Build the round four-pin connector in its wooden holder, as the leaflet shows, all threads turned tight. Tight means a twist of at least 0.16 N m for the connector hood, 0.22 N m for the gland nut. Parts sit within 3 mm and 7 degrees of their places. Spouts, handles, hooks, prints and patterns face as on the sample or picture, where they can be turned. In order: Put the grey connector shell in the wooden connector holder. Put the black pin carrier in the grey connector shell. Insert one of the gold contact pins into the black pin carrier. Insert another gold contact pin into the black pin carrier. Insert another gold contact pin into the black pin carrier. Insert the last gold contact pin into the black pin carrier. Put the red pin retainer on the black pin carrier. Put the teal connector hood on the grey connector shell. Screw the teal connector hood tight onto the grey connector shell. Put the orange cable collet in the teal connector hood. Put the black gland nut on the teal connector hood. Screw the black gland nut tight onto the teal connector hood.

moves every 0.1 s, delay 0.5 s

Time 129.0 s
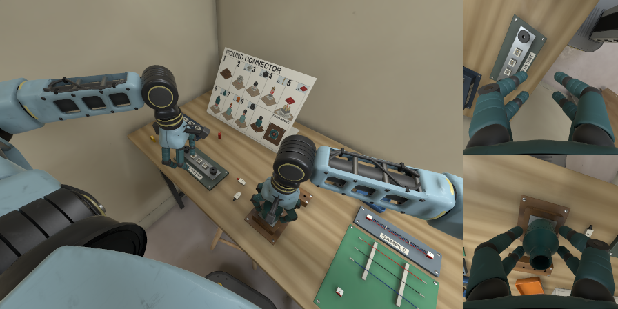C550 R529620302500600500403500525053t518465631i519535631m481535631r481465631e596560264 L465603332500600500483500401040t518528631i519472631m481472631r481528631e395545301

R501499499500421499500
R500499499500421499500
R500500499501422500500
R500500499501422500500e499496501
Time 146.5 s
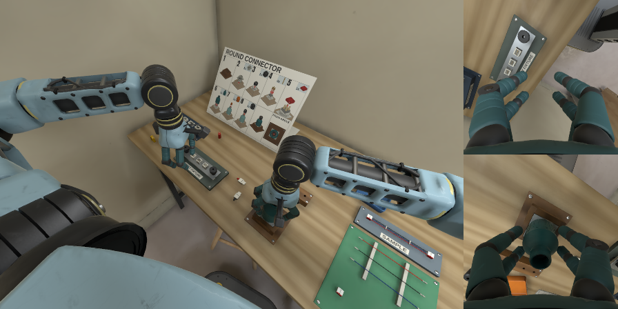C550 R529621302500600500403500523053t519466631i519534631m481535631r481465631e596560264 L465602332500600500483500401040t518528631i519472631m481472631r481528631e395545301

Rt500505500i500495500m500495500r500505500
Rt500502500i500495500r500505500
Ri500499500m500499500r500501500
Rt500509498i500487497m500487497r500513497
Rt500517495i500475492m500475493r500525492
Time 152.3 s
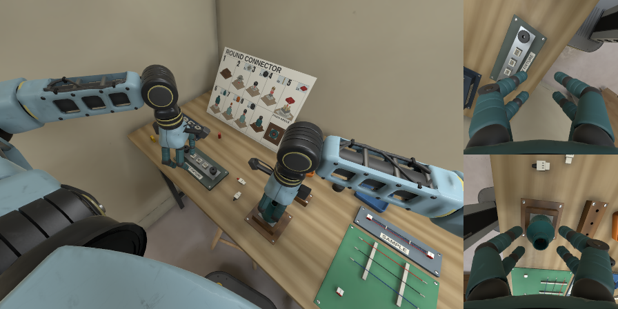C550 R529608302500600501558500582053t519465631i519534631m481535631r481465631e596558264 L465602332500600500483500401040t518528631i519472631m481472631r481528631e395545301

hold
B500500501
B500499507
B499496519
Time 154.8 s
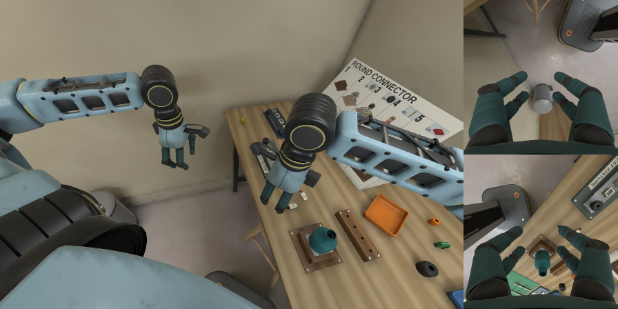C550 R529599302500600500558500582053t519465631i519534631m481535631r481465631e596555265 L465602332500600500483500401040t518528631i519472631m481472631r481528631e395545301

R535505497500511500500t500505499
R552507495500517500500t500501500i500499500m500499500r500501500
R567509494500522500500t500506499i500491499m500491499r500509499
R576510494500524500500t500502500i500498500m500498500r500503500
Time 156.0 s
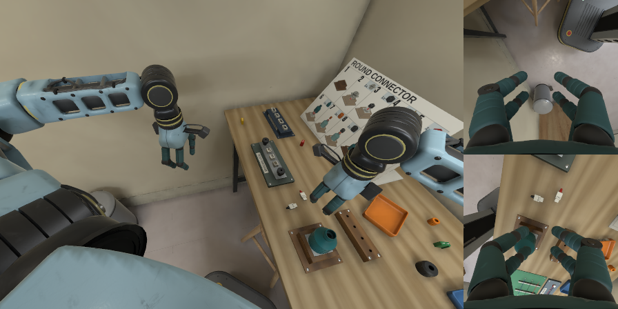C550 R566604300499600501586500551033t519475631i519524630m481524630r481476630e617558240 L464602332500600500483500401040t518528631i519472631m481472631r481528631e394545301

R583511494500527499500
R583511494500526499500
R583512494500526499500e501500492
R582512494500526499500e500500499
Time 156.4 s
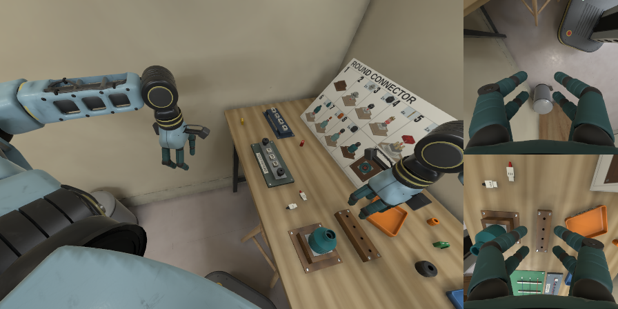C550 R593609298500600500597500523040t519472631i519528631m481528631r481472631e622559226 L464603332500600500483500401040t518528631i519472631m481472631r481528631e394545301

R577511494500525499500e499499505
R570510495500523499500
R555514496501518499500
R539517498501513499500
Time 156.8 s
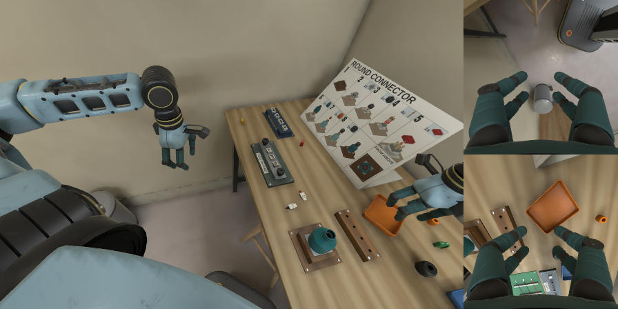C550 R620612297499600500600501493040t519472631i519528631m481528631r481472631e623560220 L464603332500600500483500401040t518528631i519472631m481472631r481528631e394545301

R522519499
R509518500
R502512500500501499500
hold
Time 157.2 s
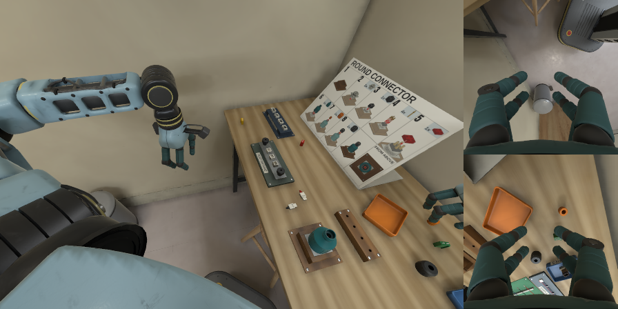C550 R644616295499600500594501467040t519472631i519528631m481528631r481472631e623560222 L464602332500600500483500401040t518528631i519472631m481472631r481528631e394545301

hold
hold
hold
hold
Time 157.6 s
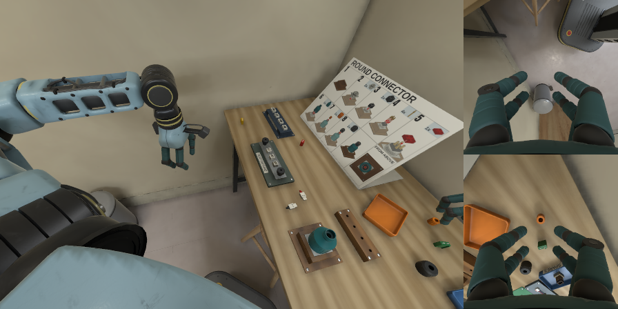C550 R652622294499600500591501459040t519472631i519528631m481528631r481472631e622562224 L464602332500600500483500401040t518528631i519472631m481472631r481528631e394545301

hold
R498499500
hold
hold
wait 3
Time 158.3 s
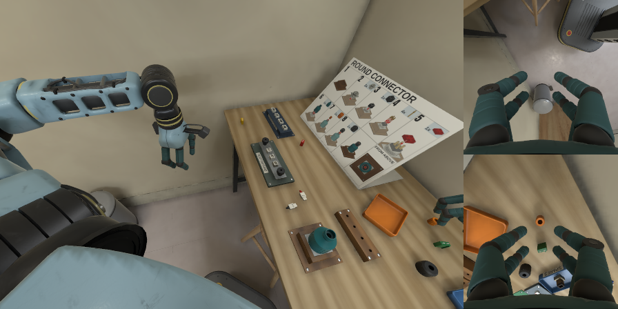C550 R652623295500600500591500458040t519472631i519528631m481528631r481472631e622562224 L464602332500600500483500401040t518528631i519472631m481472631r481528631e394545301

hold
R499500499t500503499i500496499m500496499r500504499
R499502498t500510498i500486497m500486497r500514497
R499507498t500503499i500495499m500495499r500505499
R499514498t500511498i500484496m500484496r500516496
R500522499t500501500i500498500m500497500r500503500
R500526500t500499502i500504502m500504502r500496502
R500525499t500495502
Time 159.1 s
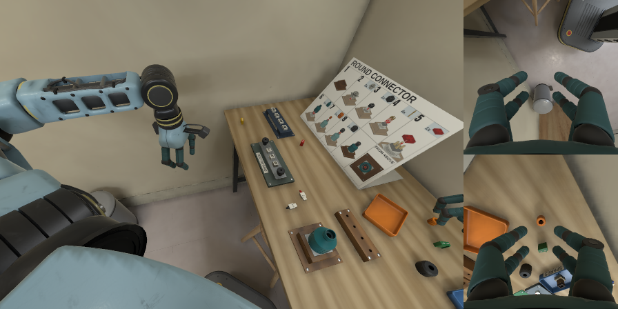C550 R652623295500600500591500458033t519475630i519525630m481525630r481475630e622562224 L464602332500600500483500401040t518528631i519472631m481472631r481528631e394545301

R500519499
R499511499
R499505499
hold
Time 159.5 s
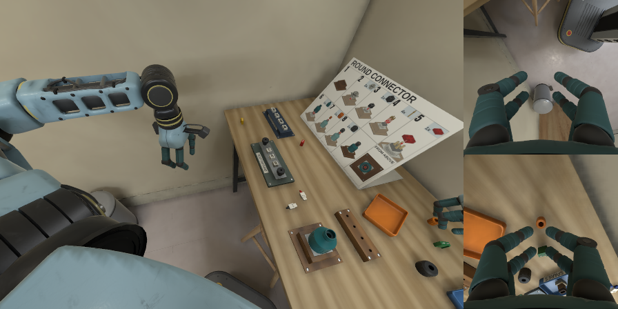C550 R652629295500600500591500458020t519480630i519517629m481516629r481484629e622564225 L464602332500600500483500401040t518528631i519472631m481472631r481528631e394545301

hold
hold
Rt500506500i500495500m500494500r500505500
hold
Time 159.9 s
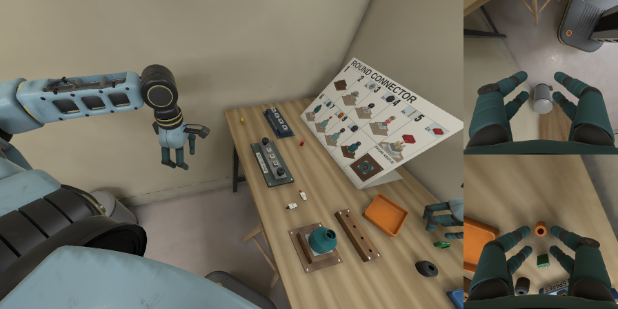C550 R652634295500600500591500458030t519477631i519523631m481523631r481477631e621566226 L464602332500600500483500401040t518528631i519472631m481472631r481528631e394545301

Ri500494500r500506500
Rt500506500i500494500m500494500r500506500
Rt500506500i500495500m500494500r500506500
Ri500495500m500494500r500506500
Rt500500499i500499500m500494500r500506500
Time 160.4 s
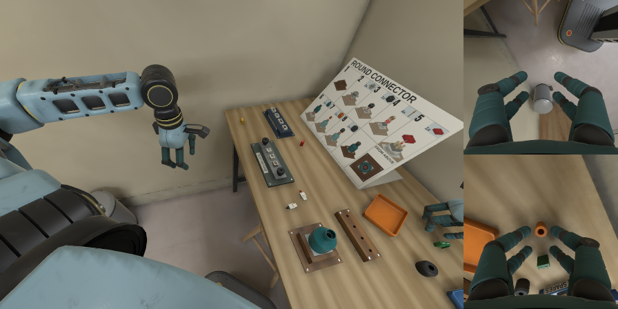C550 R652634295500600500591500458023t519481631i519520631m481520631r481480631e621566226 L464602332500600500483500401040t518528631i519472631m481472631r481528631e394545301

Rt500499499i500499499m500494500r500506500
Rm500494500r500506500
Rm500494500r500506500
Rt500502500i500496499m500497499r500503499
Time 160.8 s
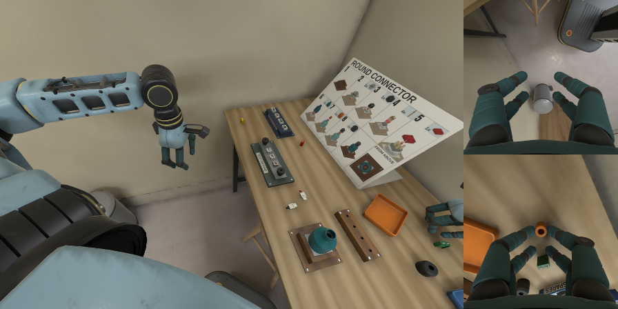C550 R652634295500600500591500458015t519485632i519517632m481513631r481486631e621566226 L464602332500600500483500401040t518528631i519472631m481472631r481528631e394545301

Rt500506498i500490497m500493496r500507496
Rt500510496i500484494m500487492r500513492
Rt500511495i500483493m500485492r500515492
Rt500511496i500483493
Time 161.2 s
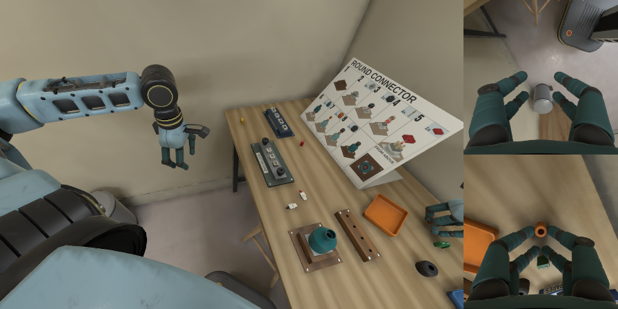C550 R652634295500600500591500458017t519484631i519517631m481507631r481492631e621566226 L464602332500600500483500401040t518528631i519472631m481472631r481528631e394545301

hold
hold
R500487500
R498473499
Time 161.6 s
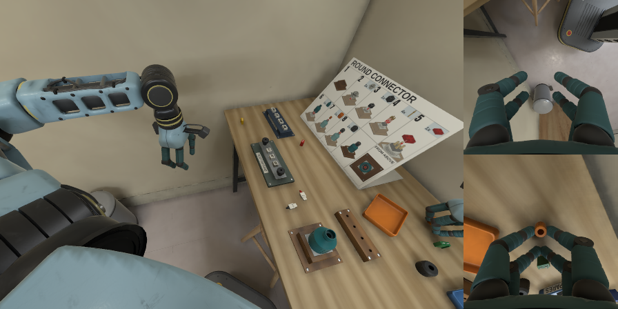C550 R652634295500600500591500458013t519486630i519515631m481505630r481494630e621566226 L464602332500600500483500401040t518528631i519472631m481472631r481528631e394545301

R491456498500497500500
R480446496500493500500e506478486
R462451492500484500500e506481477
R444461489500477500500
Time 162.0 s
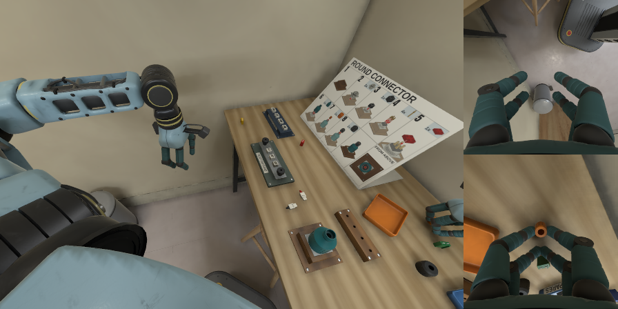C550 R652634295500600500591500458013t519486630i519515631m481505630r481494630e621566226 L464602332500600500483500401040t518528631i519472631m481472631r481528631e394545301

R428472486500470500500
R418478485499466500500
R413481484499464501500
R412483484499464501500
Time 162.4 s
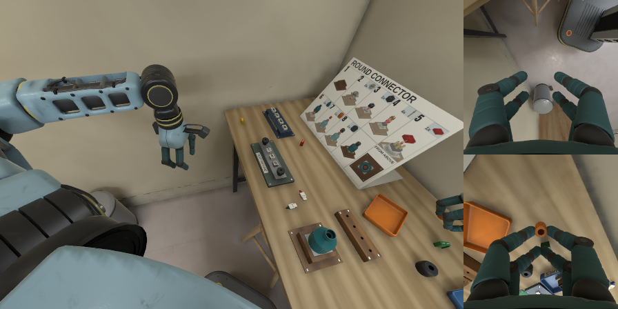C550 R647619294500600501594500465013t519486630i519515631m481505630r481494630e623560221 L464602332500600500483500401040t518528631i519472631m481472631r481528631e394545301

R412483484499464501500
R411483484499463501500e500496510
R411483483499463501500e499494519
R412483483499463501500
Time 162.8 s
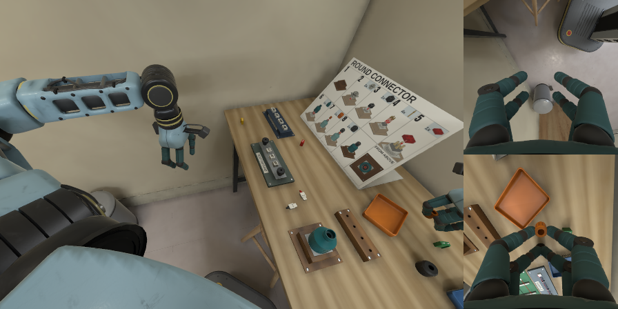C550 R623611290501600501600499499013t519486630i519515631m481505630r481494630e624558213 L464602332500600500483500401040t518528631i519472631m481472631r481528631e394545302

R415484484499465501500
R421485485499467501500
R437492487499474501500
R455500490499481502500
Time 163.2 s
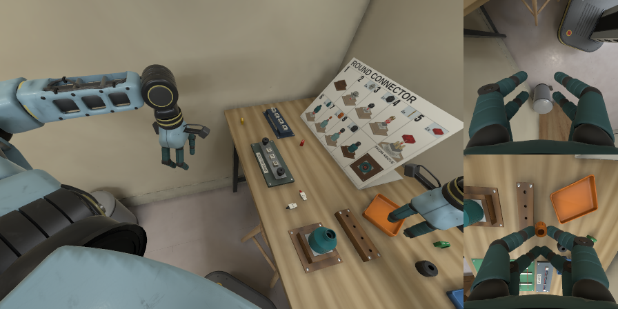C550 R595605285502600501592498539013t519486630i519515631m481505630r481494630e624557215 L464602333500600500483500401040t518528631i519472631m481472631r481528631e395545302

R474508493499489502500
R488512496
R496510498
hold
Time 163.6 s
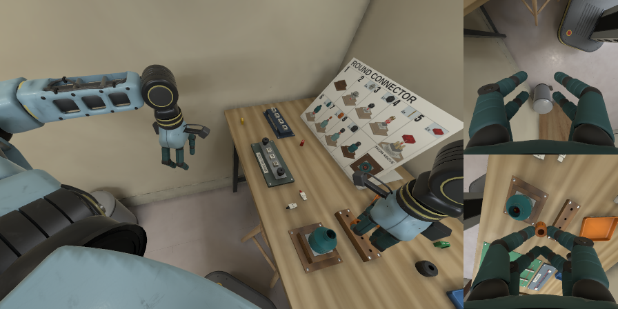C550 R569600281502600501572498569013t519486630i519515631m481505630r481494630e622556227 L464602332500600500483500401040t518528631i519472631m481472631r481528631e395545302

hold
hold
hold
hold
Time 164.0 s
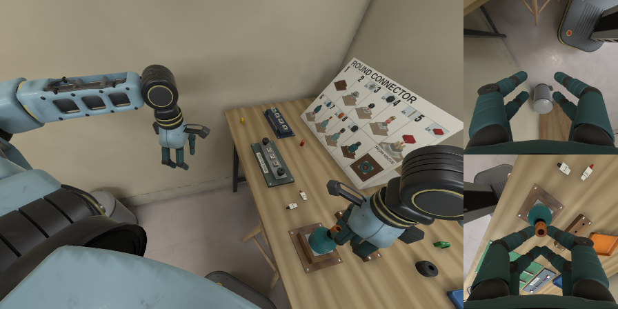C550 R563603279500600500565500576013t519486630i519515631m481505630r481494630e621558231 L464602332500600500483500401040t518528631i519472631m481472631r481528631e395545301

hold
hold
R501500498
hold
hold
R500500499
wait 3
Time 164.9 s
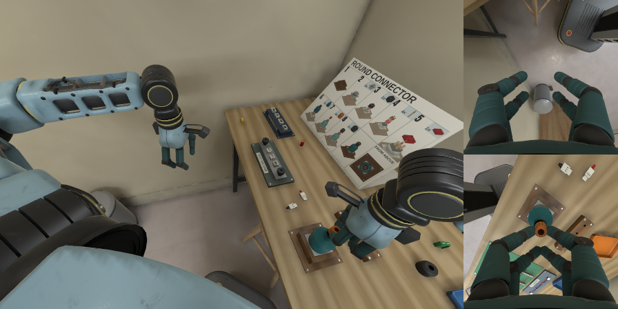C550 R563604279500600500565500576013t519486630i519515631m481505630r481494630e621558230 L464602332500600500483500401040t518528631i519472631m481472631r481528631e395545301

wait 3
R500500498
R500501498
R500502498
R500503498
R500503499
R500503499
R500503499
hold
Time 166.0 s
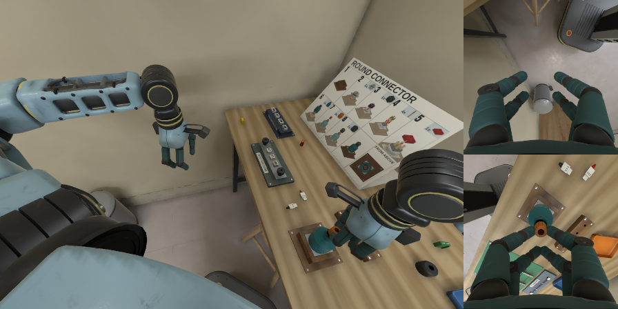C550 R563604279500600500565500576013t519486630i519515631m481505630r481494630e621558230 L464602332500600500483500401040t518528631i519472631m481472631r481528631e395545301

R500502499
R500502499
R500503499
R500504499
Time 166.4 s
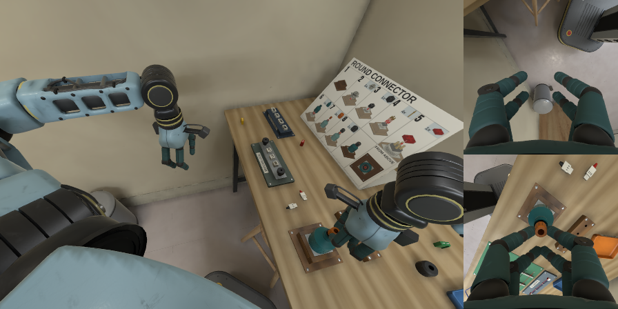C550 R563605279500600500565500576013t519486630i519515631m481505630r481494630e621559230 L464602332500600500483500401040t518528631i519472631m481472631r481528631e395545302

R500505499
R500506499
R500506499
R500505499
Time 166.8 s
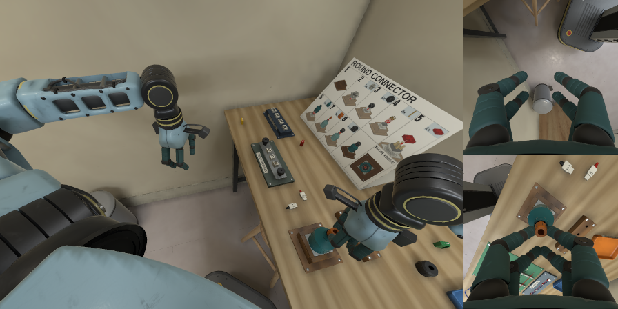C550 R563606279500600500565500576013t519486630i519515631m481505630r481494630e621559230 L464602332500600500483500401040t518528631i519472631m481472631r481528631e395545302

hold
R500500499
hold
hold
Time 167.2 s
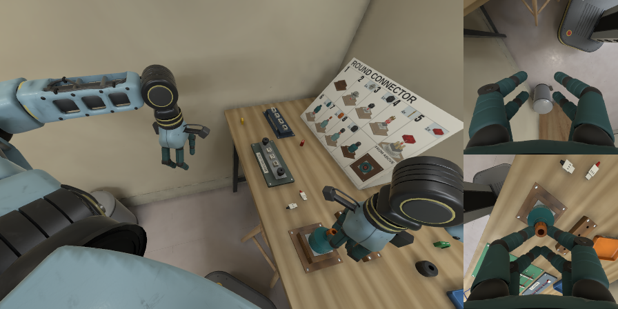C550 R563608279500600500565500576013t519486630i519515631m481505630r481494630e621560230 L464602332500600500483500401040t518528631i519472631m481472631r481528631e395545301

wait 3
Rt500509497i500484494m500488494r500512494
Rt500504499i500493498m500494498r500506498
Rt500499500i500501500m500501500r500499500
Rt500497500i500503500m500503500r500497500
Rt500495500i500504500m500504500r500496500
Rt500494500i500505500m500511500r500489500
Rt500494500i500505499m500511500
Rt500499500i500501499r500491500
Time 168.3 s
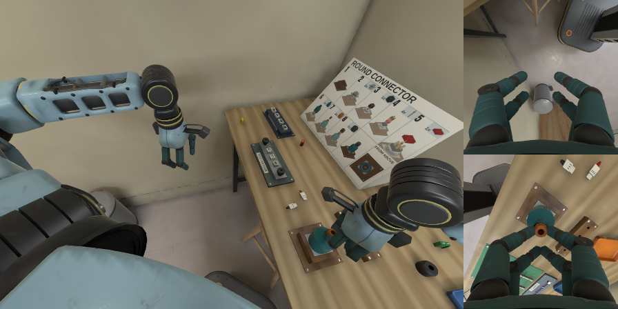C550 R563609279500600500565500576015t519485631i519516631m481507631r481493631e621560230 L464602333500600500483500401040t518528631i519472631m481472631r481528631e395545302

Rm500505500
Ri500498500
hold
hold
R500487498t500491500i500509500m500510500r500490500
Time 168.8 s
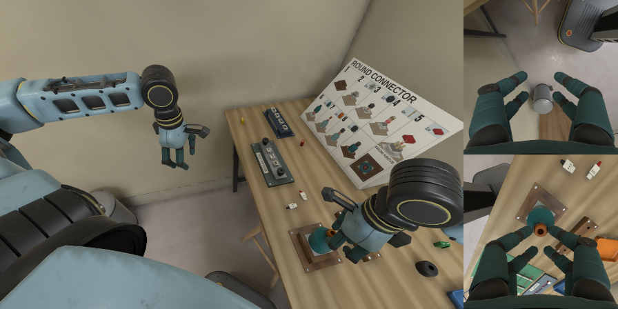C550 R563609279500600500565500576026t519478631i519521631m481516631r481484631e621560230 L464602332500600500483500401040t518528631i519472631m481472631r481528631e395545301

R501477498t500489500i500511500m500512500r500489500
R507473497500497500500
R515479496500493500500t500496500
R531492494500485500500m500502500
R546505491500478500500
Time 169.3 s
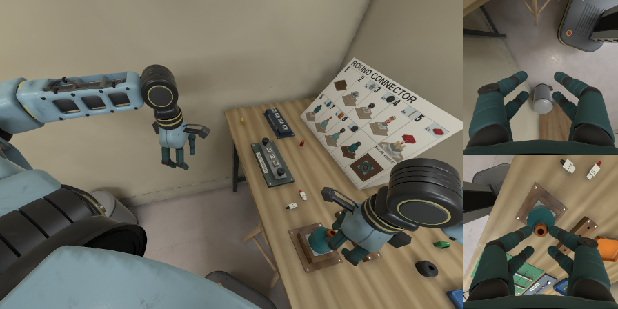C550 R563608279500600500565500576025t519479631i519521631m481520631r481480631e621560230 L464602332500600500483500401040t518528631i519472631m481472631r481528631e395545301

R561514489500472499500
R570518487500467499500
R575520486500465499500
R577520485500464499500
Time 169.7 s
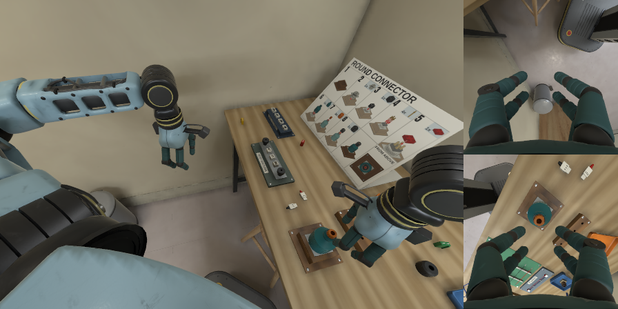C550 R567601278500600500560500580044t519470631i519530631m481530631r481470631e622557226 L464602332500600500483500401040t518528631i519472631m481472631r481528631e395545301

R577521485500463499500
R577521485500463499500
R573520486500465499500
R566519487500469499500
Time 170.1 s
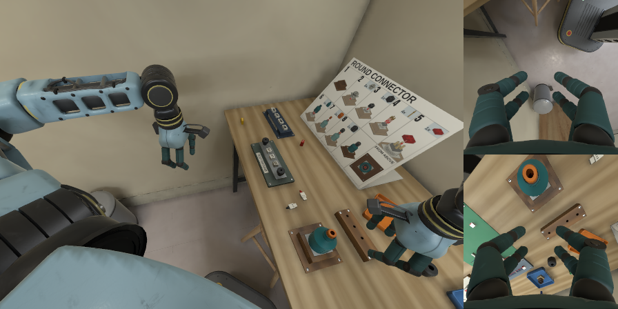C550 R588606275499600500530500595045t519470631i519531631m481530631r481470631e624557208 L464602333500600500483500401040t518528631i519472631m481472631r481528631e394545302

R552520490500476498500
R536522493500483498500
R520522496500490499500
R509519498500495499500
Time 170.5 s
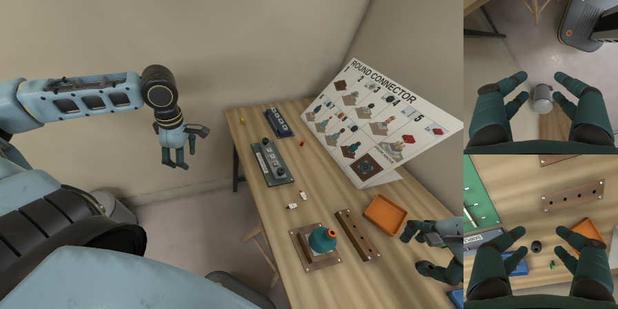C550 R612613271499600500490500599045t519470631i519531631m481530631r481470631e623557195 L464602333500600500483500401040t518528631i519472631m481472631r481528631e394545302

R503513499
hold
R499502499
hold
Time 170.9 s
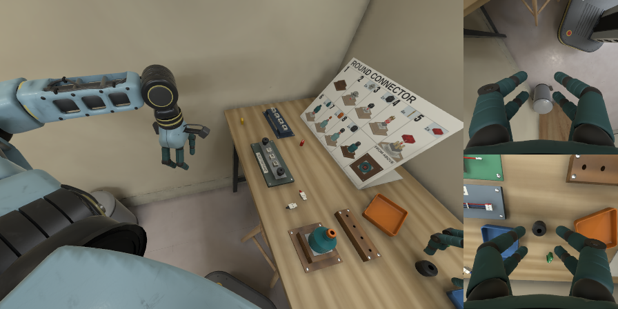C550 R626620269500600500468500595045t519470631i519531631m481530631r481470631e622557193 L464602333500600500483500401040t518528631i519472631m481472631r481528631e394545302

hold
hold
hold
hold
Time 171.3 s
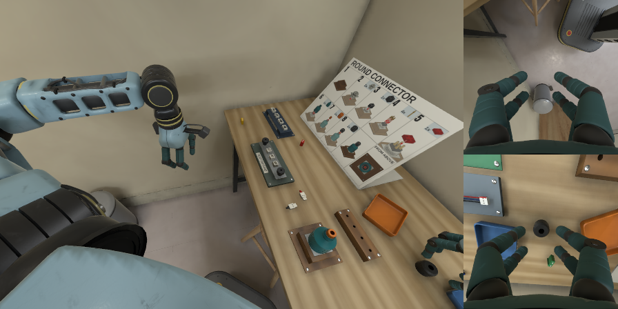C550 R627623268500600500466500594045t519470631i519531631m481530631r481470631e622558193 L464602333500600500483500401040t518528631i519472631m481472631r481528631e394545302

R499499500
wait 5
R500500500500495500500t500505500i500495500m500495500r500504500
R500503500500490500500
R500510500500487500500r500504500
R500517500500486500500t500501500i500498500m500498500r500502500
R500524499500490500500t500505499i500493499m500493499r500507499
R499528499t500502500i500497500m500497500r500502500
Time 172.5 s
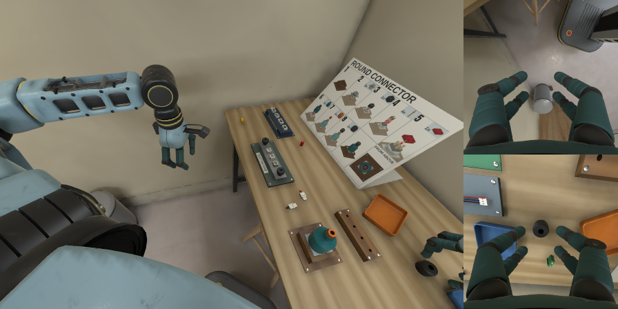C550 R627623269500600500466500594044t519470631i519531631m481530631r481470631e622558193 L464602333500600500483500401040t518528631i519472631m481472631r481528631e394545302

R499525499t500506499i500491498m500491498r500508498
R499520499t500499501i500501501m500502501r500499501
hold
Ri500504501
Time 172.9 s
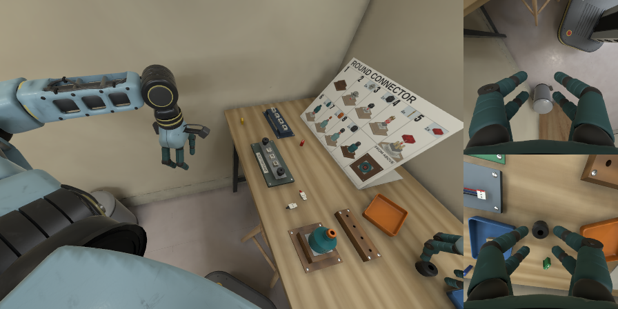C550 R627627269500600500453500588036t519474631i519526631m481526631r481474631e622559194 L464602333500600500483500401040t518528631i519472631m481472631r481528631e394545302

hold
Rm500501500
hold
hold
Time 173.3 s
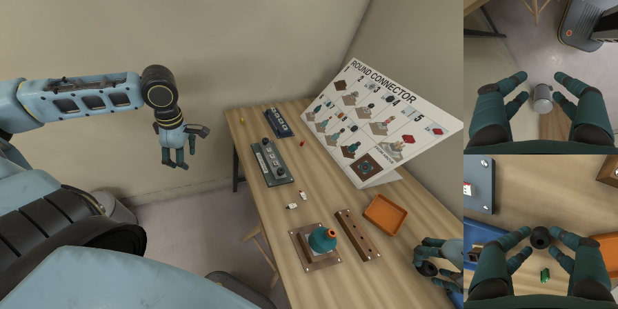C550 R627635269500600500450500587027t519478631i519521630m481521630r481478630e622560195 L464602333500600500483500401040t518528631i519472631m481472631r481528631e394545302

R500500499t500506500i500495500m500495500r500505500
hold
Ri500495500m500495500r500505500
Rt500506500i500495500m500495500r500505500
Rt500506500i500495500m500495500r500505500
Rt500506500i500495500m500495500r500505500
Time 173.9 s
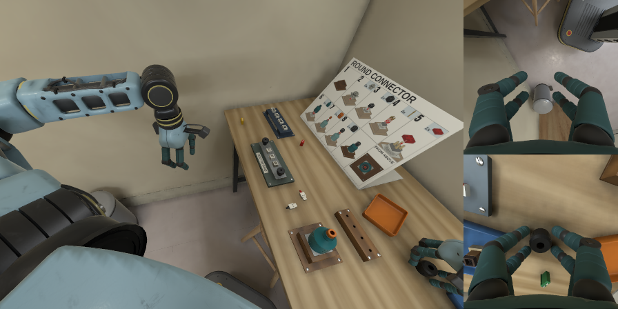C550 R627635269500600500451500587031t519477631i519524631m481524631r481476631e622560195 L464602333500600500483500401040t518528631i519472631m481472631r481528631e394545302

R499499499t500506500i500495500m500495500r500505500
Rt500500499i500499500m500500499r500505500
Rt500503499i500496499m500496499r500503499
Rt500507497i500490496m500489496r500509496
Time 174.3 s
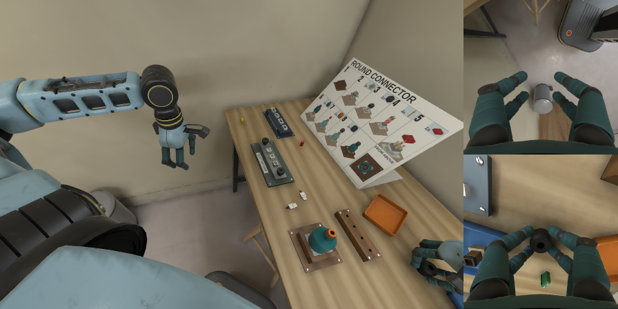C550 R627635269500600500451500587017t519485631i519518631m481518631r481483631e622560195 L464602333500600500483500401040t518528631i519472631m481472631r481528631e394545302

Rt500511495i500484493m500483493r500514493
Rt500508497i500487495m500487495r500511495
Rr500510496
Ri500489496
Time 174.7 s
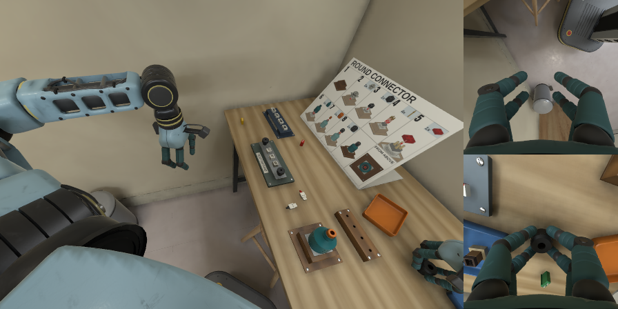C550 R627635269500600500451500587014t519486631i519516632m481517631r481486632e622560195 L464602333500600500483500401040t518528631i519472631m481472631r481528631e394545302

hold
hold
R500487499
R499474499500498500500
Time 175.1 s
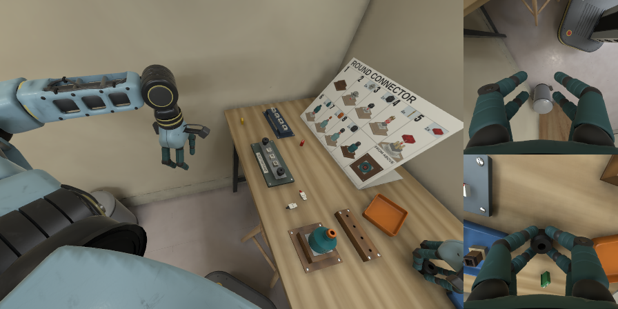C550 R627635269500600500451500587009t519489630i519514631m481515631r481487631e622560195 L464602333500600500483500401040t518528631i519472631m481472631r481528631e394545302

R494456500500492500500
R486447502500484500500
R474452505500469500500t499508497i500487495m500486495r500513495
R464463507500456500500t499509496i500485494m500485494r500514494e502493506
R456475508500446500500t499510496m500484494r500515494e503496511
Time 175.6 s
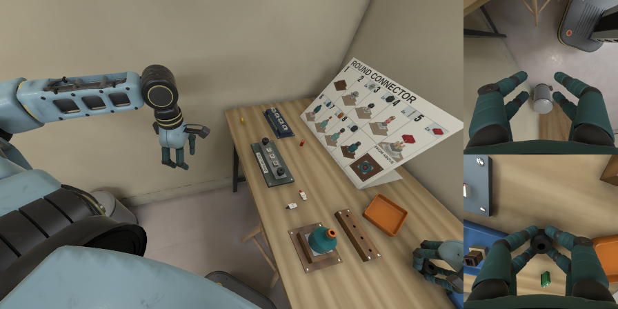C550 R627634269500600500450500587009t519489631i519514631m481515631r481487631e622560194 L464602333500600500483500401040t518528631i519472631m481472631r481528631e394545302

R453481509500442500500m500484493r500515493e504496515
R452485509499440500500e504499519
R451485509499440500500e504500523
R451485509499440500500e504501525
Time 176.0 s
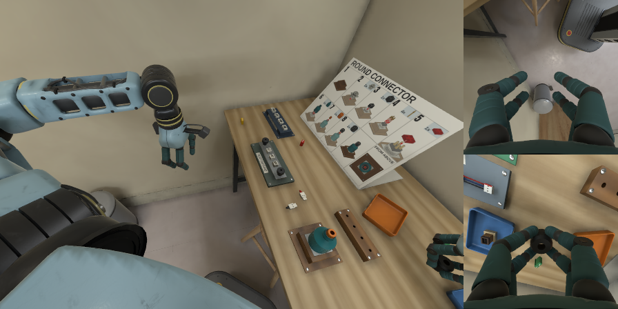C550 R622619270501600500433500574008t519489630i519514631m481515631r481487631e622557193 L464602333500600500483500401040t518528631i519472631m481472631r481528631e395545302

R452486509500440500500e503502527
R452486509500440501500
R452486509500440501500
R451485509499439501500
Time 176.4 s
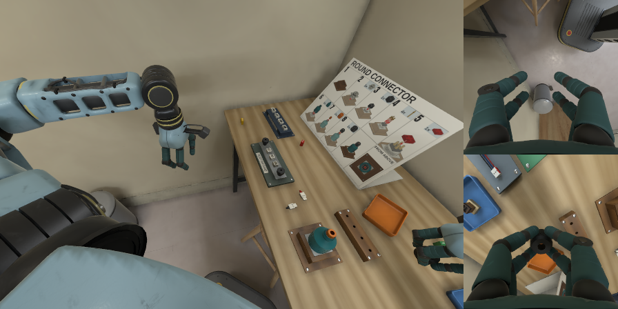C550 R607612273501600500402501519007t519490630i519513630m481515631r481487630e624556199 L464602333500600500483500401040t518528631i519472631m481472631r481528631e395545302

R452485509500439500500
R452485509500440500500
R452486509500440500500
R452486508500441500500
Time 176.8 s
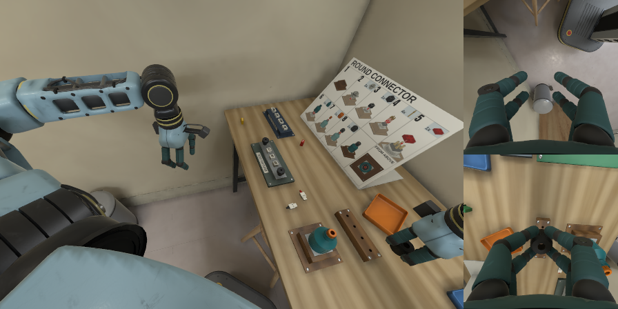C550 R592607276501600500412501453007t519490630i519513630m481515631r481487630e624557208 L464602333500600500483500401040t518528631i519472631m481472631r481528631e395545302

R454487508500443501500e487496545
R462493506500452501500e488497536
R472500505500464501500
R483508502500479501500
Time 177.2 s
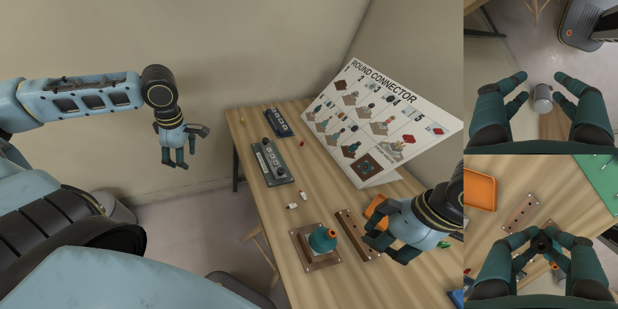C550 R576603279501600500461500408007t519490630i519513630m481515631r481487630e623557222 L464602333500600500483500401040t518528631i519472631m481472631r481528631e395545302

R492512500
R498510499
R500505499501499500500
hold
